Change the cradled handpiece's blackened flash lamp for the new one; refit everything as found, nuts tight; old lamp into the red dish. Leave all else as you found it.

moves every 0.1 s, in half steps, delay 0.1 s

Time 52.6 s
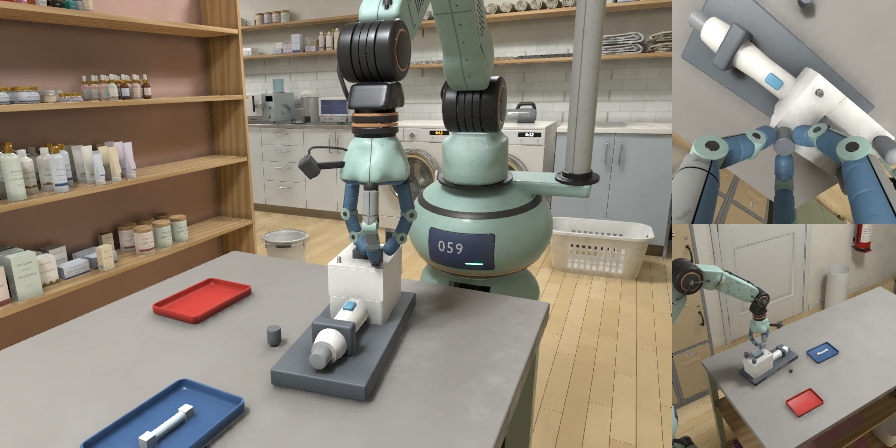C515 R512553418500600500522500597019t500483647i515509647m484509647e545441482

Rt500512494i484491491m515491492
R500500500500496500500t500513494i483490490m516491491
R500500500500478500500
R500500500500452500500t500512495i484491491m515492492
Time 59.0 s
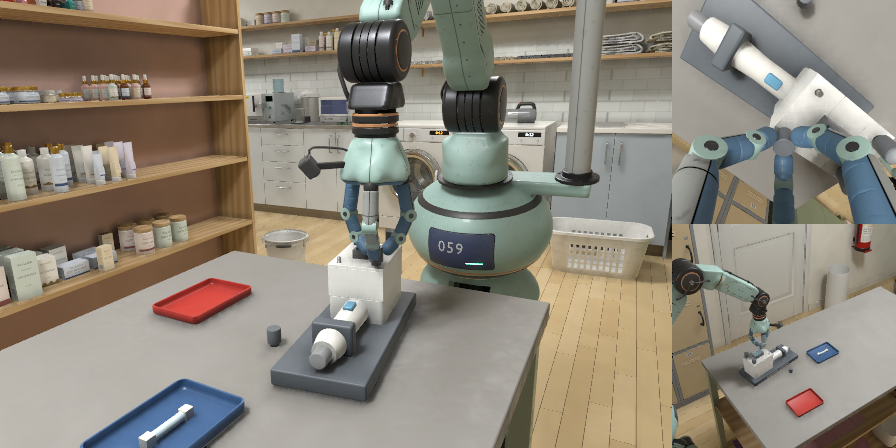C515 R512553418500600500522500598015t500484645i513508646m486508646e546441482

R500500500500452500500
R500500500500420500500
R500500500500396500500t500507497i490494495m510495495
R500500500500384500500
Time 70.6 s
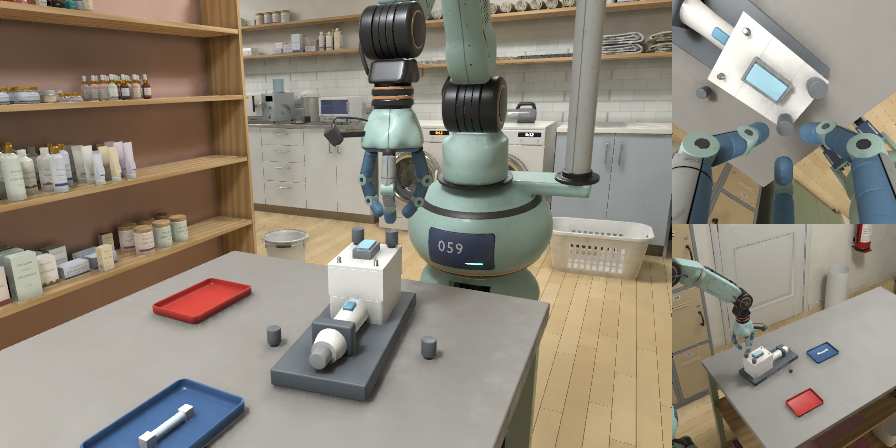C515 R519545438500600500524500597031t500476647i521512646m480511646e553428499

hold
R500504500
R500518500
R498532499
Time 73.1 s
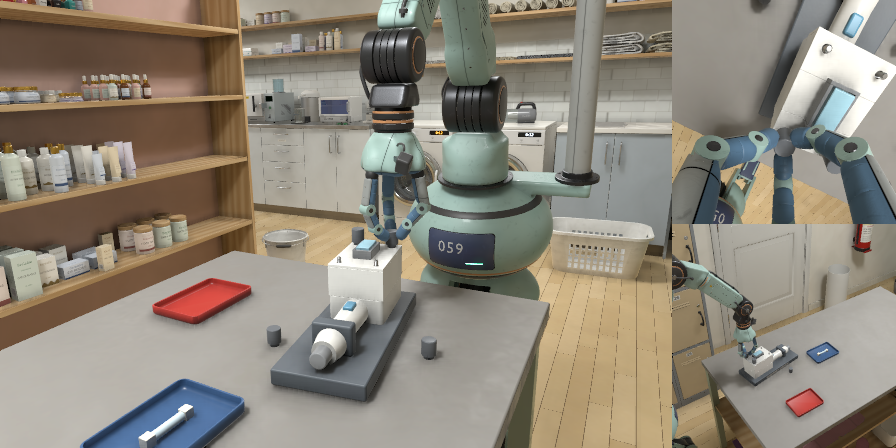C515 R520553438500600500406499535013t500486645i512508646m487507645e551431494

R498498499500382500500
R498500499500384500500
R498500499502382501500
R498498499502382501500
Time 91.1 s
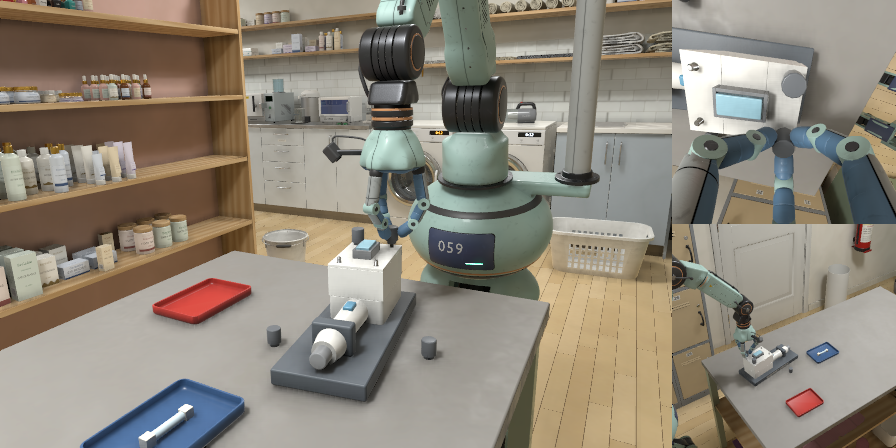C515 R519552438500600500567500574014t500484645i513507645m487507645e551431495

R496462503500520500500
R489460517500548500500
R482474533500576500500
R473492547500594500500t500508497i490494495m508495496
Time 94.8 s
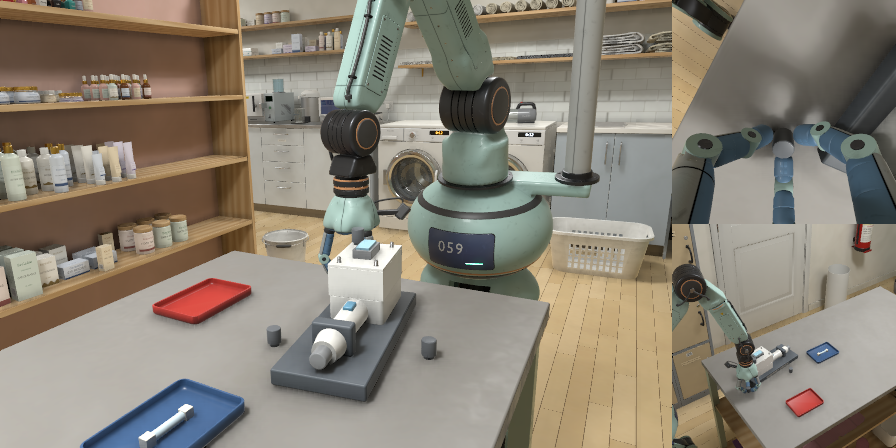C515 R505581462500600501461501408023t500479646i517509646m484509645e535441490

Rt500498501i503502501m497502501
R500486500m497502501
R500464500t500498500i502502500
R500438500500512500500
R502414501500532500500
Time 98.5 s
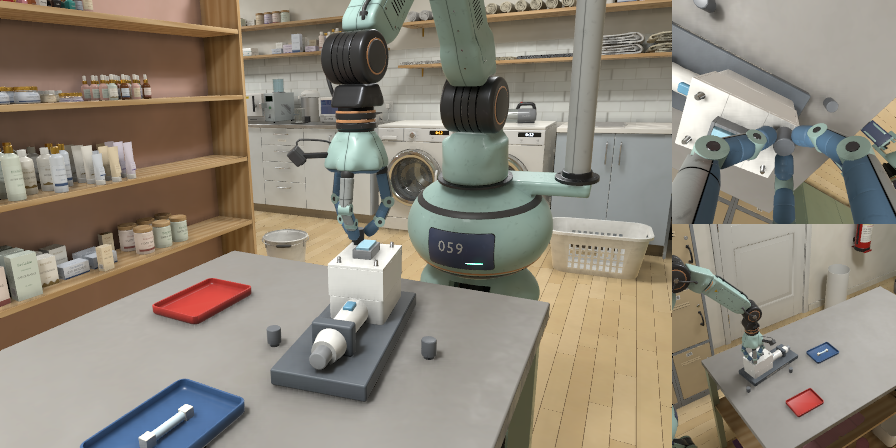C515 R507553443500600500539500592016t500484647i514508646m486508646e546432495

hold
Ri471484477
Rm529483477
Rt500523486
R500496500
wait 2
R500496500500476500500
R500496500500448500500
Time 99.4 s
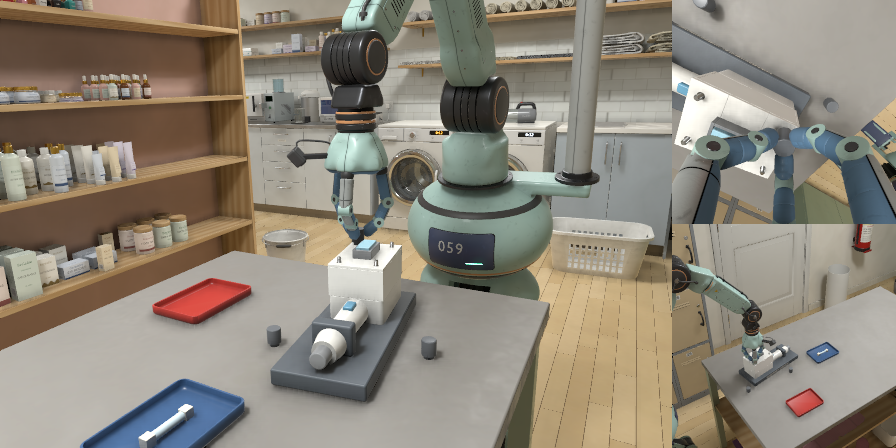C515 R507553443500600500539500592013t500486645i512507645m487508645e546432495

R500496500500418500500
R500496500501394503500
R500496500501384503500
R500496500500382500500
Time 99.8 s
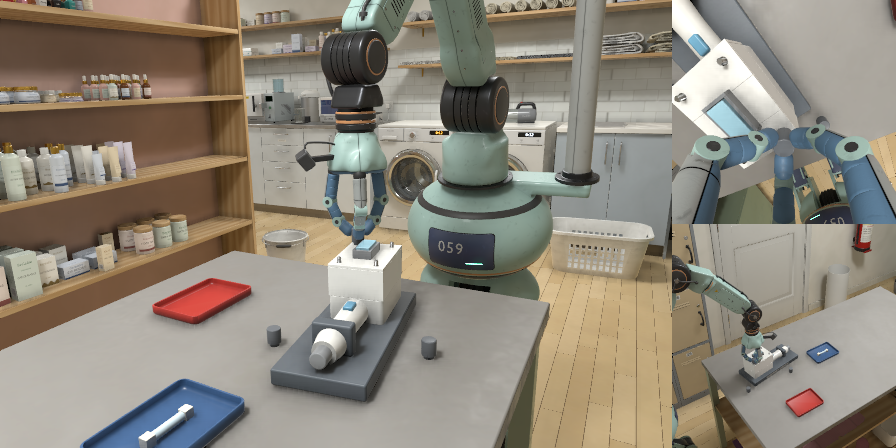C515 R507553443500600500482499598013t500486645i512507645m487507645e546432495

R499496502501382498500
R499496502500382500500
R500496500500382500500
R499496502500382500500
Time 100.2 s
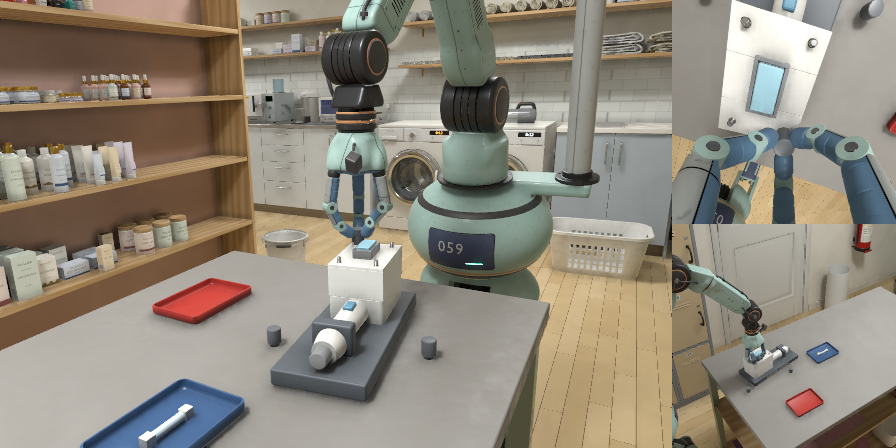C515 R507553443500600500412500547013t500486645i512507645m487507645e546432495

R499496502500380500500
R499496502500382500500
R499496502502382501500
R498496499502382501500
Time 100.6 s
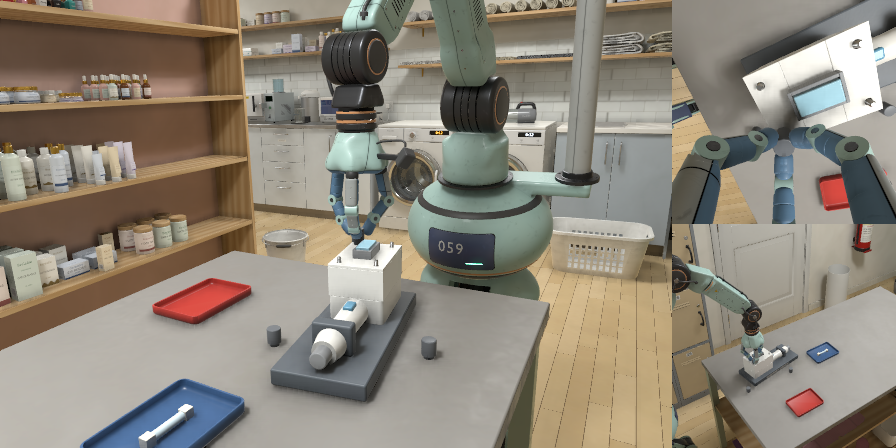C515 R507553443500600500408500460013t500486645i512507645m487507645e546432495

R498496499500380500500
R497496501500382500500
R498496499500382500500
R498496499500382500500
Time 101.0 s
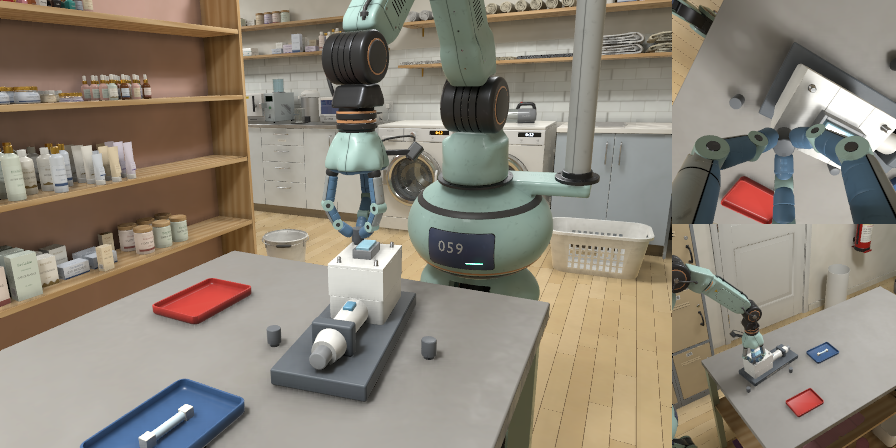C515 R507553443500600501473501404013t500486645i513507645m487507645e546432495

R498496499500382500500
R498496499500382500500
R498496499500380500500
R498496499499382502500
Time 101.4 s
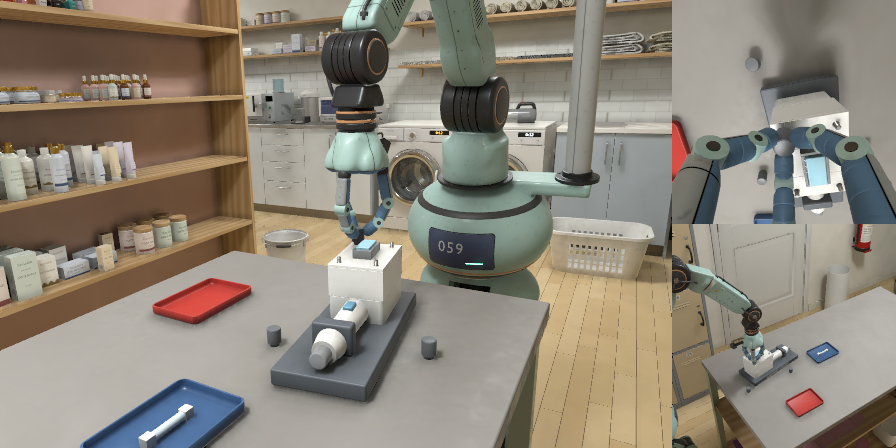C515 R507553443500600501558500419013t500486645i513507645m487507645e546432495

R500496500499380502500
R500498500502380501500
R498498499502382501500i472484479m530483476
R500496500500388500500t500517490i478488485m524487483
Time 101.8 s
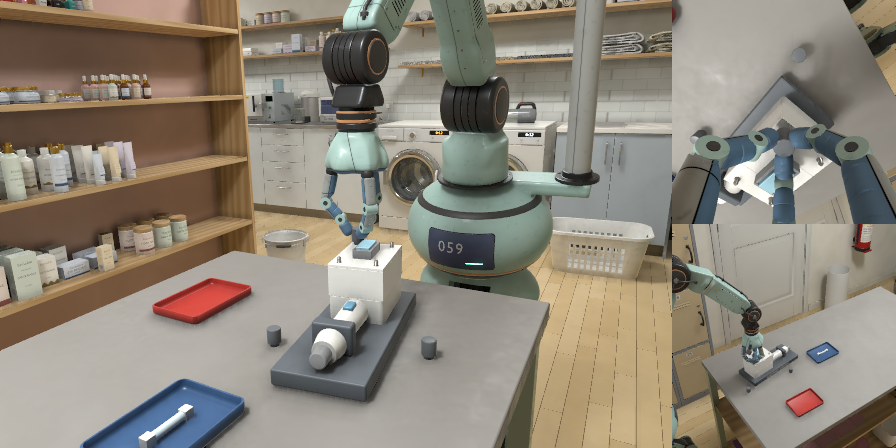C515 R507553443500600500600500496013t500486645i512507645m487507645e546432495

R500496500500408500500t500506497i492495496m509495496
R500494500500440500500t500499500i501500500m499500500
R500494500500490500500t500497500i502501500m497501500
R500496500500536500500t500496499i503502499m497502499
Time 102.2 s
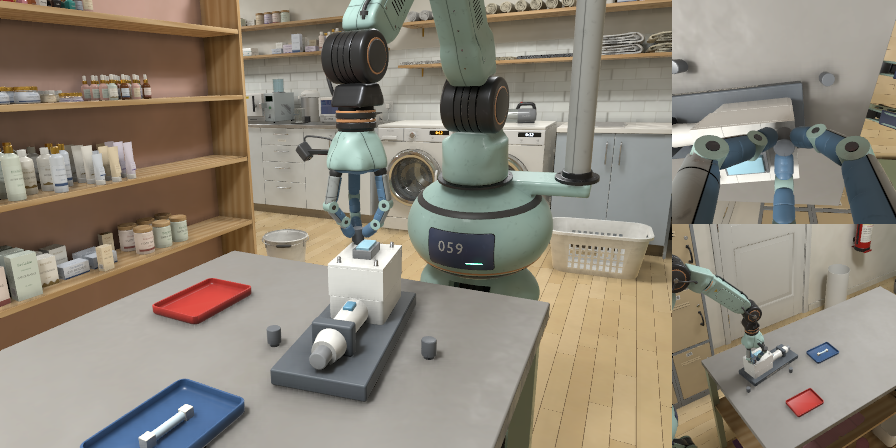C515 R507552443500600500581500559015t500485646i514508646m486508646e546432495

R500498500500578500500
R500500500500606500500t500498500
R500500500500616500500t500498501i502501501m498501501
R502500501500618500500t500498501i502501501m498501501
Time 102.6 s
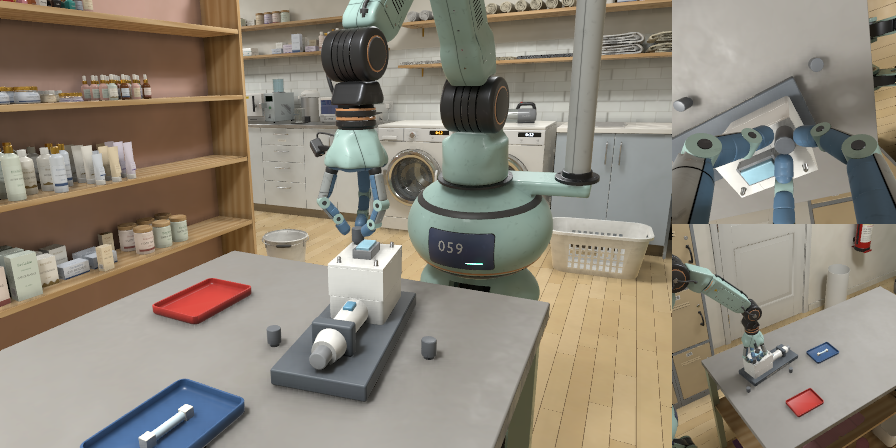C515 R506552443500600500599500511022t500481645i516509645m483510645e546432495

R502500501500620500500t500498501i502501501m498501501
R500500500498618499500t500498501i502501501
R500500500498618499500
R500500500500618500500
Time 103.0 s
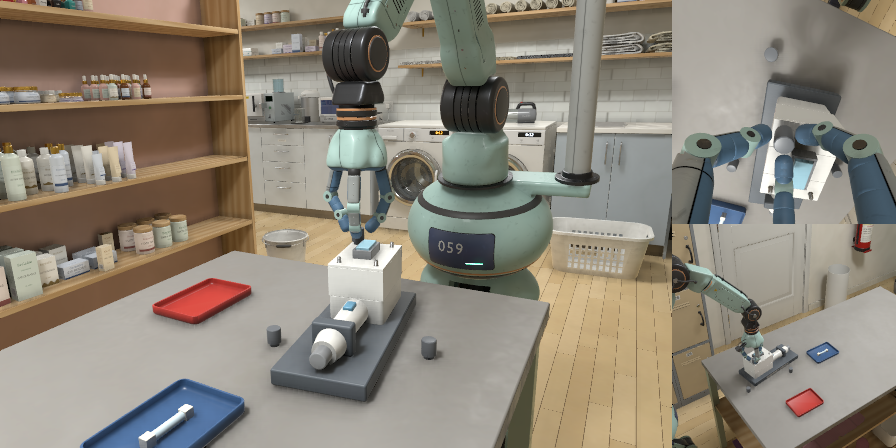C515 R507552443500600500571500430026t500479646i518510646m482511646e546432496

R500500500500618500500
R500500500500620500500
R500500500498618499500
R500500500498618499500
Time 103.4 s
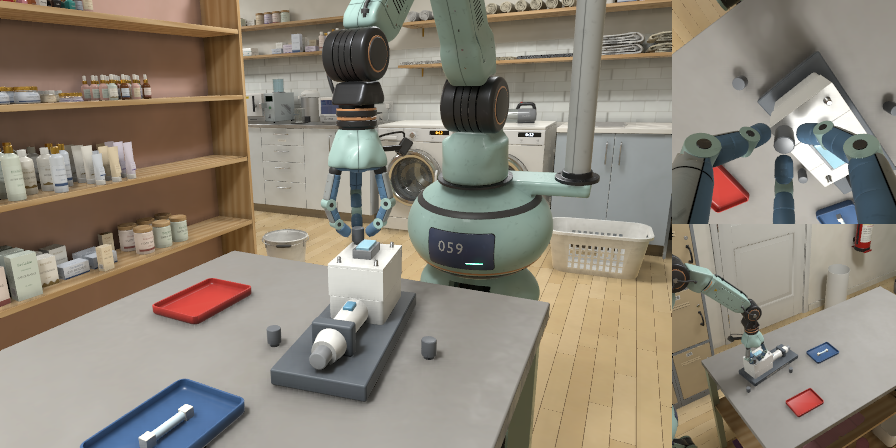C515 R507552443500600501490501401027t500478646i519511646m481511646e546432495

R500500500500618500500
R500500500500620500500
R500500500498620499500
R500500500498616499500
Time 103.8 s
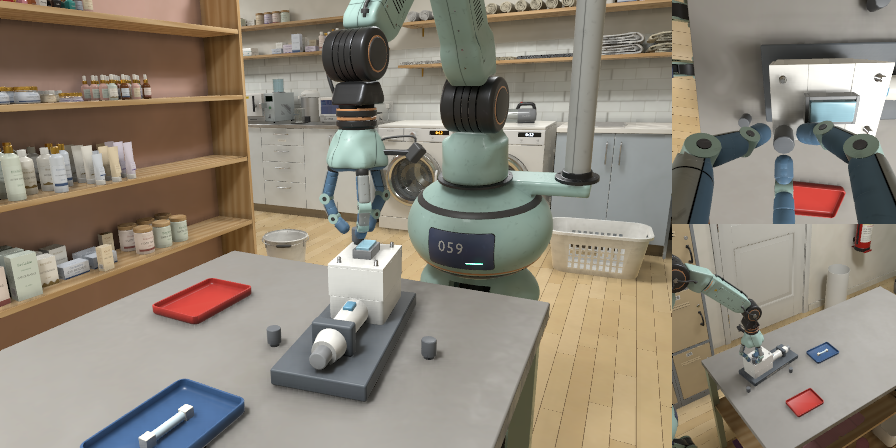C515 R507552443500600501415500447027t500478646i519511646m481511646e546432495

R500500500500618500500
R500500500500620500500
R500500500500618500500
R500500500500616500500
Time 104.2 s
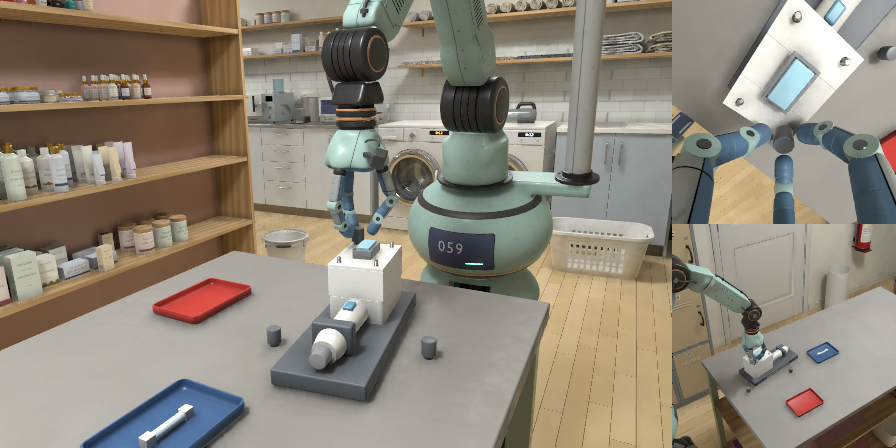C515 R507552443500600500406500533027t500478646i519511646m481511646e546432495

R500500500500616500500
R500500500499618502500
R500500500499620502500
R500500500498616499500t500505500i496498500m503498500
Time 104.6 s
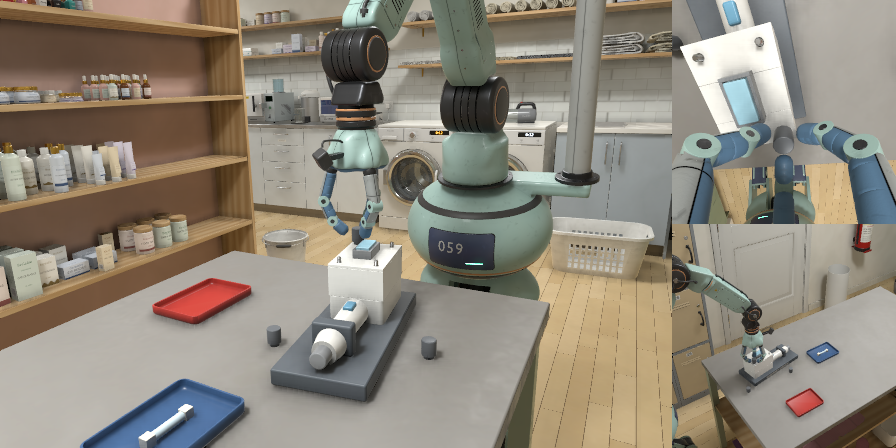C515 R507552443500600501465499594027t500478646i519511646m481511646e546432495

R500502500498590499500
R500504500500564500500t500505500i496498500m504498500
R500502500500534500500t500503500i496498500m504498500
Rt500506497i492495496m507496496
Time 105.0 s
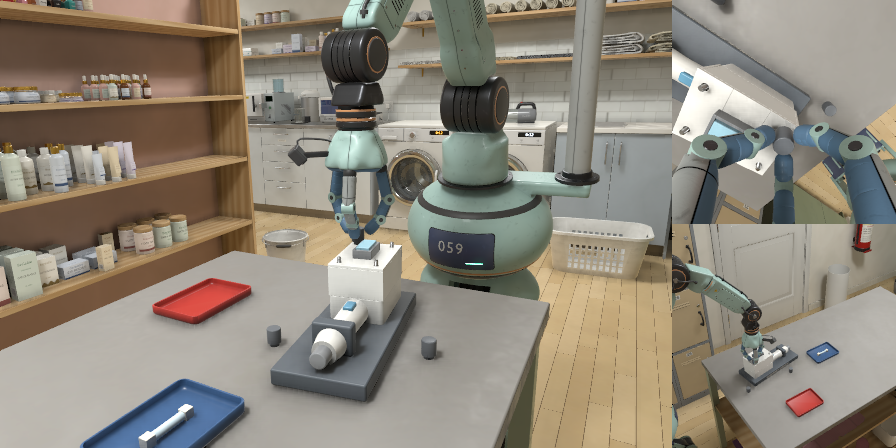C515 R507552443500600500534500594020t500483647i516509646m484509646e546432495

R500500500500502500500t500515492i481489488m518489489
Rt500523486i472484479m528484479
Rt500524485i471484477m529483478
R500498500500496500500t500522487i473485480m527484480
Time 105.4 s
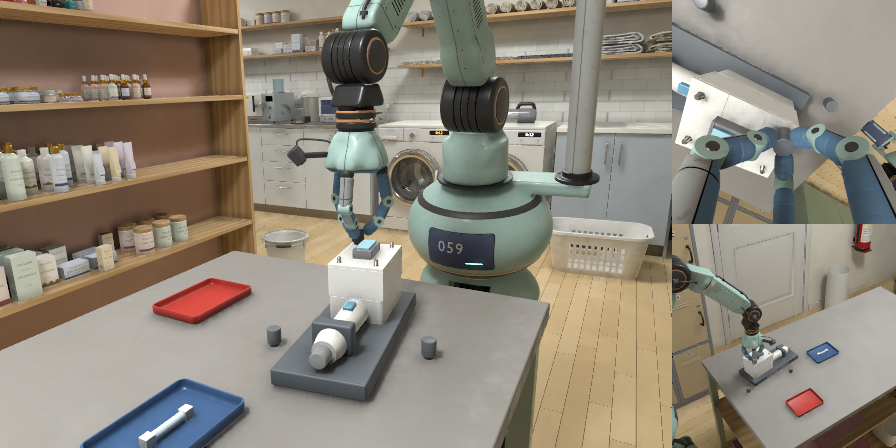C515 R507553443500600500539500592013t500485645i513507645m487508645e546432495

R500498500500476500500t500518490i477487484m523486484
R500498500500452500500t500516491i480488486m520488486
R500498500500420500500t500514492i482490488m518489488
R500498500500394500500t500513493i483491489m517490489
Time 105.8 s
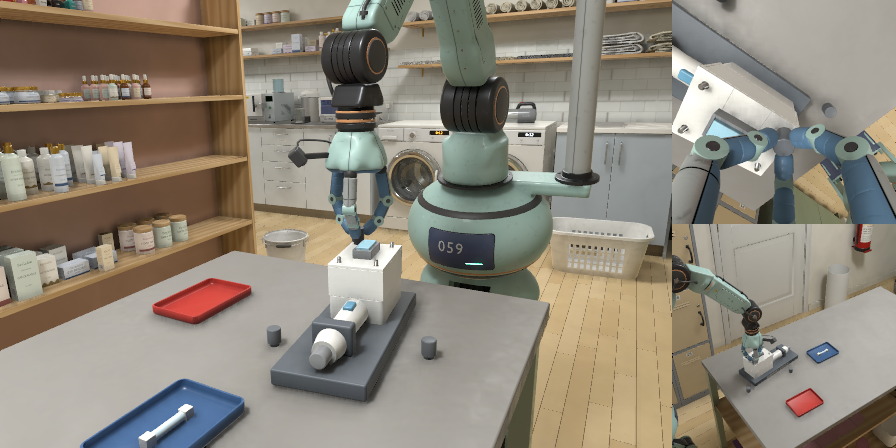C515 R507553443500600500527500596013t500486645i512507645m487507645e546432495

R500498500500384500500t500513494i484491490m516491490
R500498500500382500500t500512494i485491491m516491491
R500498500502382501500i486492491m515492491
R500500500502380501500i486492492
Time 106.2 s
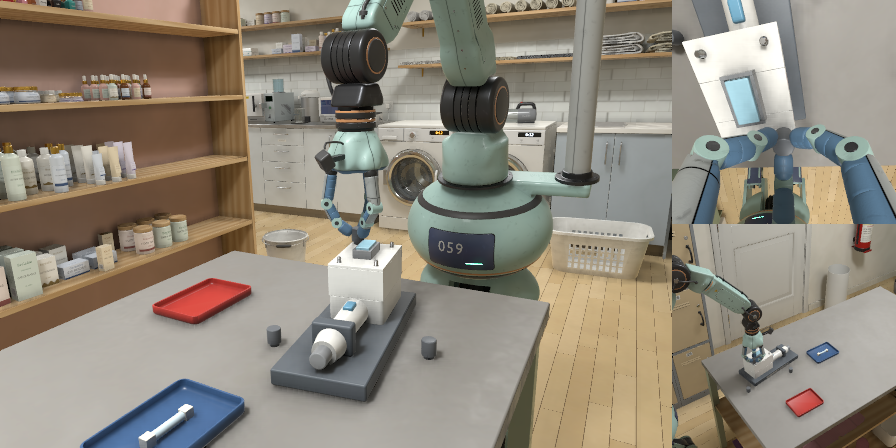C515 R507553443500600500442500581014t500485645i512507645m486507645e546432495

R500500500500380500500t500512495m515492492
R499500502500380500500
R499500502500382500500
R500500500500382500500t500511494i487492492m514493492
